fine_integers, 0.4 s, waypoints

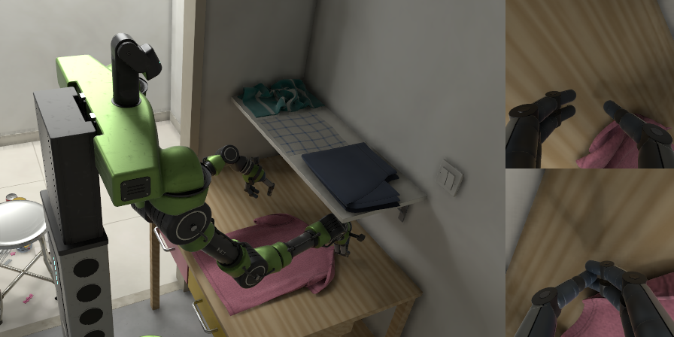R 782 -78 786, 37 0 -93, -75 -60 -30, 0, tips 0 1 142, 12 3 145, -12 1 145. L 640 294 809, 44 0 -90, 67 -67 33, 36, tips 0 27 146, 12 -26 147, -12 -26 147. Base. Camera -272 -1109 2104, 42 70 -58, 89 -45 10
78231,-7813,78635,-26177,13176,-4948,0,0,57,14209,1152,287,14486,-1152,126,14537,64015,29420,80934,26420,11727,6104,3577,0,2691,14580,1152,-2613,14677,-1152,-2580,14689,0,0,0

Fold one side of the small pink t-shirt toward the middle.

77092,-14879,79750,-25740,12532,-6240,0,0,27,14194,1152,254,14458,-1151,-3,14449,64010,29389,80958,26399,11747,6126,3583,0,2652,14573,1152,-2573,14670,-1152,-2580,14682,-16,-6,0
